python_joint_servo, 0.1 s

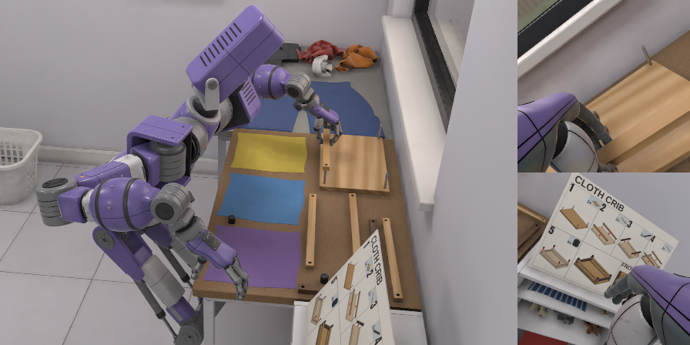R joints 118 119 -70 123 97 -66 6, 336 -466 203, 0 0 -100, 100 0 0, 96, tips 15 -12 123, 21 106 124, 4 106 125, -13 107 122. L joints -32 59 67 132 61 -66 32, 354 451 89, 3 0 -100, -96 -27 -3, 19, tips 15 -30 124, 24 -64 125, 6 -64 125, -10 -42 59. Torso joints 368. Base. Camera 766 -1519 1209, -27 80 -53, 94 33 3
right.servo_j([2.053, 2.075, -1.227, 2.145, 1.693, -1.159, 0.101])
right.gripper.move(0.096)
right.move_thumb(0.015, -0.012, 0.123)
right.move_index(0.021, 0.106, 0.124)
right.move_middle(0.004, 0.106, 0.125)
right.move_ring(-0.013, 0.107, 0.122)
left.servo_j([-0.567, 1.033, 1.175, 2.308, 1.070, -1.144, 0.551])
left.gripper.move(0.019)
left.move_thumb(0.015, -0.030, 0.124)
left.move_index(0.024, -0.064, 0.125)
left.move_middle(0.006, -0.064, 0.125)
left.move_ring(-0.010, -0.042, 0.059)
torso.move(0.368)
base.move(0.000, 0.000, 0.000)

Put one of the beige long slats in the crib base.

left.servo_j([-0.568, 1.031, 1.162, 2.307, 1.059, -1.134, 0.554])
left.gripper.move(0.003)
left.move_thumb(0.017, -0.044, 0.121)
left.move_index(0.023, -0.058, 0.124)
left.move_middle(0.006, -0.058, 0.123)
left.move_ring(-0.010, -0.043, 0.057)
